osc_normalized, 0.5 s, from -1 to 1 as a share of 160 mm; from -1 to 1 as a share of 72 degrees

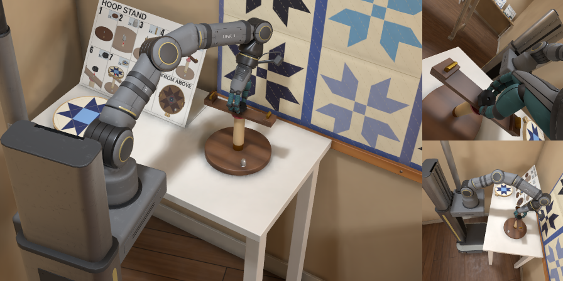R 438 -206 185, 0 0 -100, -98 20 -1, 29, tips 12 17 105, 20 59 105, 5 58 105. Base. Camera -1040 -696 1425, 70 27 -66, 37 -93 1

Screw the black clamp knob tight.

[-0.004, -0.005, 0.006, 0.006, 0.003, 0.078, 0.16, -0.024, -0.126, 0.027, 0.006, 0.073, 0.012, 0.000, 0.062, 0.016, 0.000, 0.000, 0.000]
